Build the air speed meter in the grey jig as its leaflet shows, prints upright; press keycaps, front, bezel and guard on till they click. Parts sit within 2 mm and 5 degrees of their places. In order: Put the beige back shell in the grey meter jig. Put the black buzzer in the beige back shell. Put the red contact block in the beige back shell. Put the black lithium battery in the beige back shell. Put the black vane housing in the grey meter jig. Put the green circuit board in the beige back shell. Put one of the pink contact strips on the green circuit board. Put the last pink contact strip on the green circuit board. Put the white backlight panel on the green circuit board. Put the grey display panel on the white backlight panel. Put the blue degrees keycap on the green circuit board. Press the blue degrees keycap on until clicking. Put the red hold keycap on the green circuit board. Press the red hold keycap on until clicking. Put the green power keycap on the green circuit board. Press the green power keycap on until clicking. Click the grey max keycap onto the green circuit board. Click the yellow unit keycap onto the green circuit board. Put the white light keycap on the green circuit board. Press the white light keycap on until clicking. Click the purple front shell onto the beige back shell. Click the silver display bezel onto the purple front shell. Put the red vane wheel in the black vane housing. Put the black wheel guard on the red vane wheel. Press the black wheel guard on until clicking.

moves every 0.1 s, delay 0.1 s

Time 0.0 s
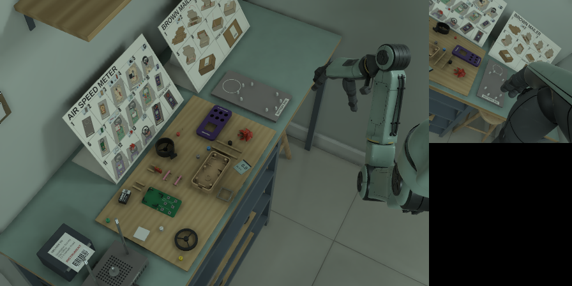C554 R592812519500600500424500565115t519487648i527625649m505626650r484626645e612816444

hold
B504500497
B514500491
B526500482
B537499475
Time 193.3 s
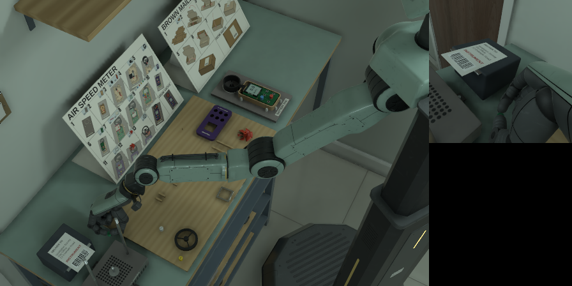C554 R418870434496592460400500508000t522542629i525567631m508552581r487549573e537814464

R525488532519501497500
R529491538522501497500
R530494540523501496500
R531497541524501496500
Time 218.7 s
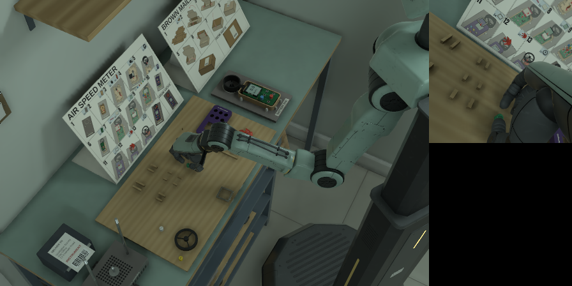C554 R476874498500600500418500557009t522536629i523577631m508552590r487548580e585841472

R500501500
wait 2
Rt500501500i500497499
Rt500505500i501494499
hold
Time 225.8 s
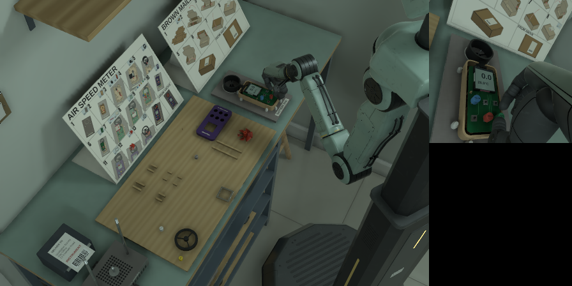C554 R552867572502600500450501587005t522539629i524573631m508552588r487549579e604844477

R503495501
R507496502r500500501
R508497502
R504499501
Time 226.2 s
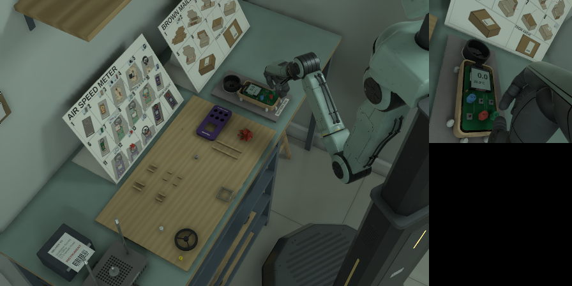C554 R555865573502600500450501587004t522539628i524573631m508552589r487549580e604843477

hold
hold
hold
R495500498500500501500t500499500i500501499
R490501497499499502500
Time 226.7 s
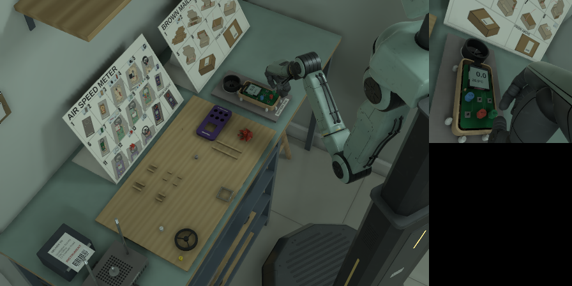C554 R555865573502600500450501587004t522539628i524573631m508552589r487549580e605843477

R492504497499499502500
R497506499
hold
R500501500
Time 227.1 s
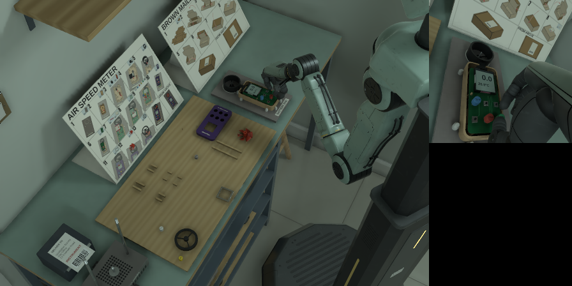C554 R552867572500600499449500586006t522538628i524574630m508552589r487549580e605844477

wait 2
Rt500503500i500497500
Rt500505500i500496500
Ri500496500
Rt500503500i501496500
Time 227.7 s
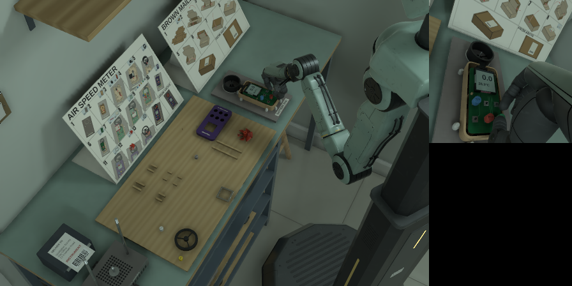C554 R552867572500600499449500586002t522541628i524572630m508552589r487549580e605844477

Rt500502500i501496500
Rt500497500i500496500
Rt500500499i500499499
Rt501502499m500500498r500500497
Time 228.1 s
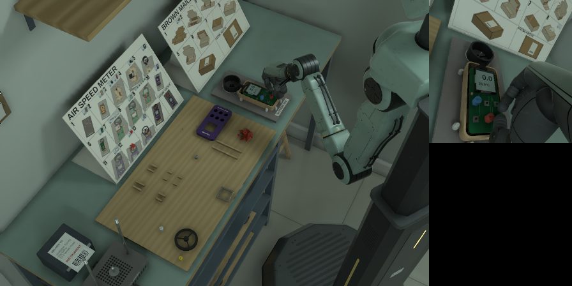C554 R552867572500600499449500586000t522542629i525568631m508552589r487549580e605844477

R500500500500503500500t500504499i500499499m500500496r500500496
R500500500500508500500
R500500500500509500500t500502499m500500496r500500497
Rr500501497
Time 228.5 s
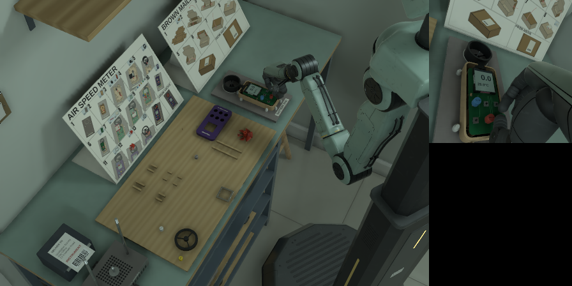C554 R552867572500600499455500589000t522543629i524568630m508553586r487549576e605844476

hold
hold
Rt500501500i500499500
Rt500501500i500501500r500499501
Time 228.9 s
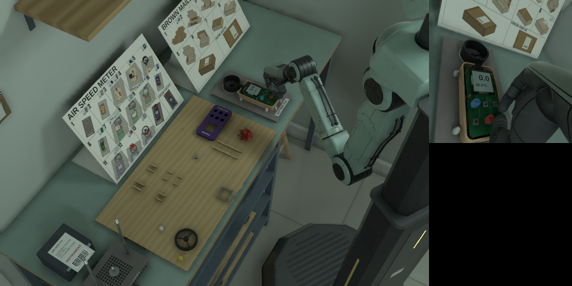C554 R552867572500600499458500591000t522542629i524568630m508553583r487550573e605844476

Rt500499500
hold
Rt500498500i500502500m500500501
Rt500497500i499504500m500500503r500500503
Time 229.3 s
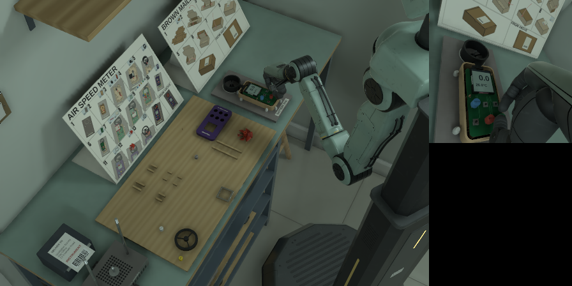C554 R552867572500600499458500591000t522542629i524569630m508553583r487549574e605844476

Rt500498500m500500505r500500504
Rm500500503
R501499500m499500502r500500502
R501496501t501500500
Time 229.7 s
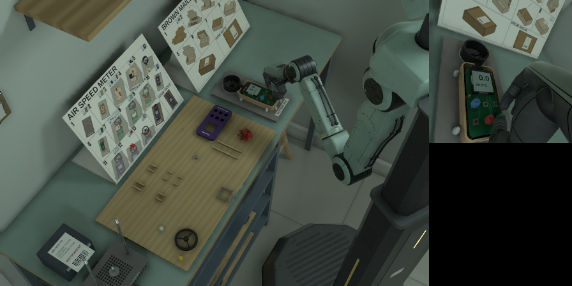C554 R552867572500600499458500591004t522540629i524573630m508552587r487549578e605844476

R504495501m500500502
R508496501r500500501
R508498500
hold
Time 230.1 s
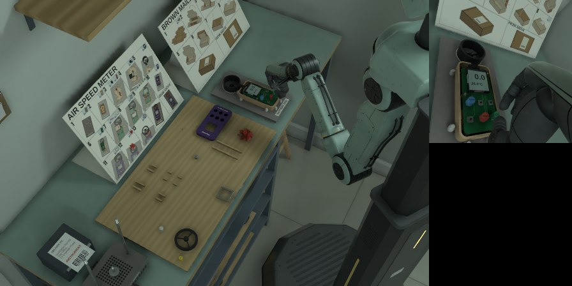C554 R554865572500600499458500591004t522539629i524573630m508552589r487549579e605844476

hold
hold
R494500500t500499500i500501500
R490501500500499500500
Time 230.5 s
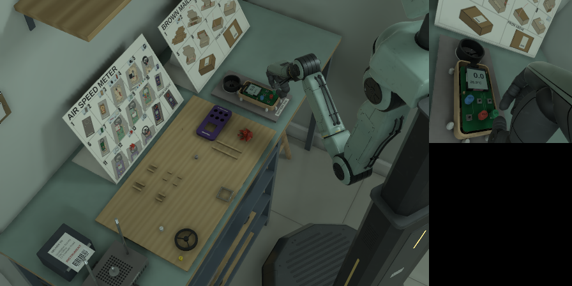C554 R554865572500600499458500591004t522539629i524573630m508552589r487549580e605844476

R493504500i500501500
R498506500t500499500
R500504500
hold
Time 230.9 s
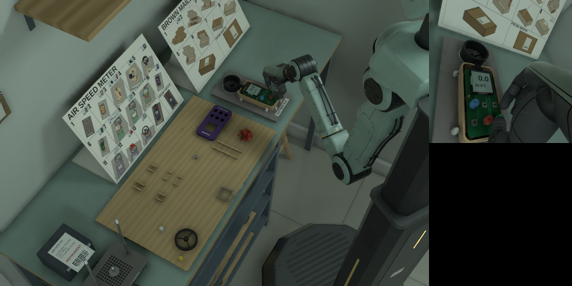C554 R552867572500600499457501590006t522538629i524574630m508552589r487549580e604844477

hold
Rt500504500i500497500
Rt500505500i500495500
hold
Rt500498500i501495500
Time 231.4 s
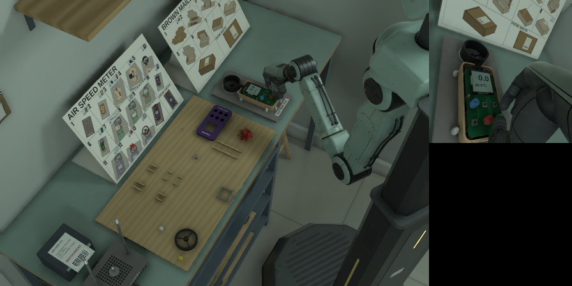C554 R552867572500600499457500590002t522541629i524572631m508552589r487549580e604844476

Ri501495500
Ri501495500
Ri500495500
Rt500503499i500499499m500500499r500500499
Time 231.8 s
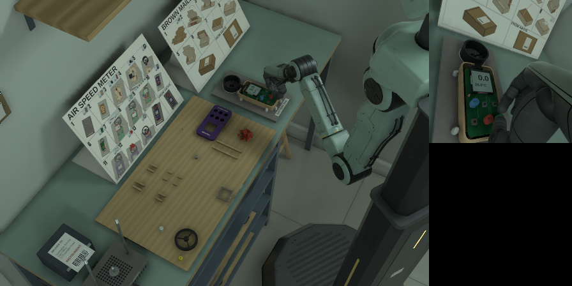C554 R552867572500600499457500590001t522540629i525566631m508552589r487549580e604844476

Rt500504499m500500497r500500497
Rt500506499i500498499m500500496r500500496
R500500500500497500500t500504499i500497499m500500496
R500500500500491500500m500500497r500501497
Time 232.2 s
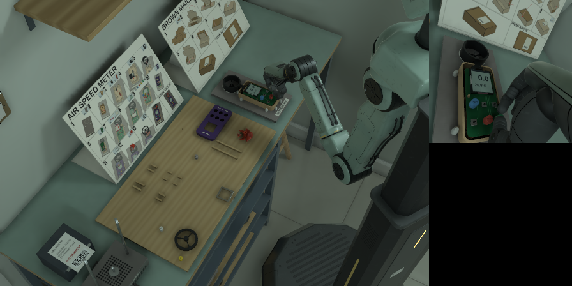C554 R552867572500600499457500590000t522540629i525566631m508553587r487549577e604844477

R500501500500490500500m500500497
hold
hold
Rt501503499i501498499
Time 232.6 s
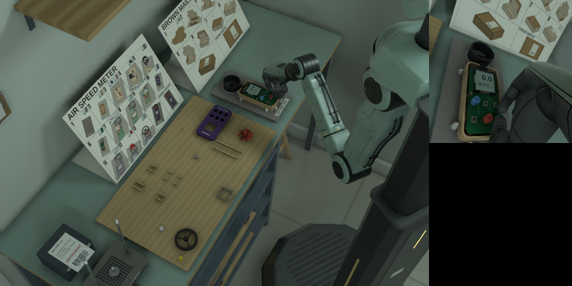C554 R552867572500600499448500585000t522541629i525566631m508553583r487550574e605843477

Rt500501500i500499500
Rt500499500i500501500
R500500500
Rt500498500i500501500
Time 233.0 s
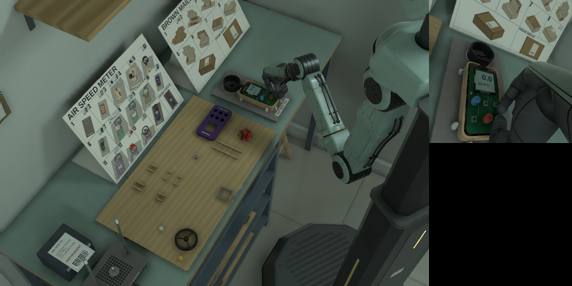C554 R552867572500600499448500585000t522541629i525566632m508553582r487550574e605843477

Rt500498500i499503500m500500502r500500501
Rt500497500i499507500m500500503r500499503
R500500500t500499499i499506499m500499504r500499504
Rt501501500i500503499m500499504r500499504
